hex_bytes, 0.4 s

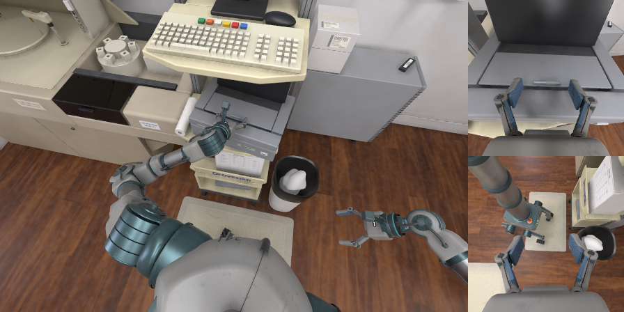R 356 727 139, -64 77 10, 14 -1 99, 81. L 7 662 547, 34 43 84, 93 -1 -38, 82. Base. Camera 1687, 1 87 49, 100 -1 0

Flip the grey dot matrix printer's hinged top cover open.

8008008008008008002757BB7EF8E67FF80D800256800800800
